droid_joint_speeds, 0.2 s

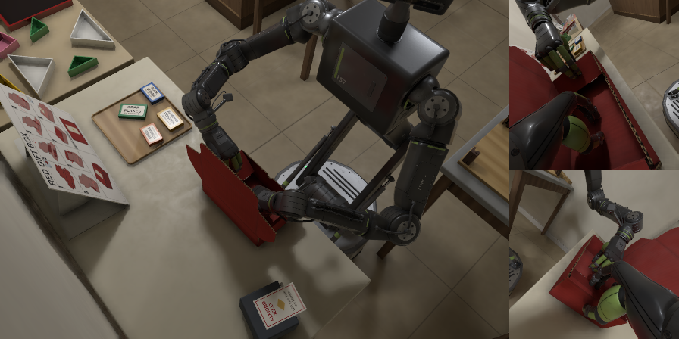R joints 39 36 -34 96 90 -79 -60, 457 -118 63, 9 20 -98, -7 98 20, 35, tips 15 22 125, 23 72 125, 6 73 126, -10 40 67, -21 39 59. L joints 44 26 -50 95 70 -74 -35, 456 38 17, 1 0 -100, -13 99 0, 24, tips 16 -27 124, 24 -66 125, 6 -65 125, -10 -41 60, -21 -41 54. Torso joints 414. Base. Camera 881 418 1171, -37 -37 -85, -76 65 5

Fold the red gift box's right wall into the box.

[-0.05, 0.09, -0.19, 0.45, -0.61, 0.18, 0.23, 0.63, 0.000, 0.000, 0.000, 0.005, 0.000, 0.000, 0.000, -0.004, -0.005, 0.000, 0.000, 0.000, 0.000, 0.000, 0.000, 0.00, 0.00, 0.00, 0.00, 0.00, 0.00, 0.00, 0.91, 0.000, 0.000, 0.000, 0.000, 0.000, 0.000, 0.000, 0.000, 0.000, 0.002, -0.004, -0.007, 0.000, 0.000, 0.000, 0.000, 0.000, 0.000, 0.00]
